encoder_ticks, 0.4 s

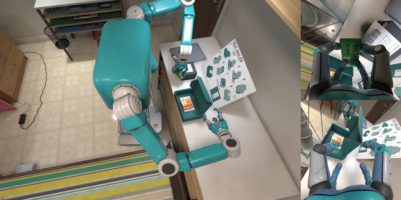R joints 32 44 -14 84 109 -89 33, 466 -233 217, -9 88 -47, 97 -2 -22, 74, tips 0 -44 123, 44 0 123, 0 44 123, -44 0 123. L joints 89 45 -105 122 79 -60 3, 335 147 113, 0 0 -100, 4 100 0, 44, tips 0 36 123, 38 0 123, 0 -21 119, -20 0 119. Torso joints 496. Base. Camera 135 -542 1014, -1 46 -89, 100 0 -1
2413,2544,1893,3003,3291,1036,2423,74,0,-44,123,44,0,123,0,44,123,-44,0,123,3063,2562,854,3434,2947,1360,2087,44,0,36,123,38,0,123,0,-21,119,-20,0,119,496,0,0,2048

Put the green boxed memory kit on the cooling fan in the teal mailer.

2414,2545,1893,3004,3292,1036,2426,74,0,-44,123,44,0,123,0,45,123,-43,0,123,3092,2376,886,3378,2964,1341,2054,29,0,24,119,18,0,117,0,-21,119,-20,0,119,495,0,0,2048
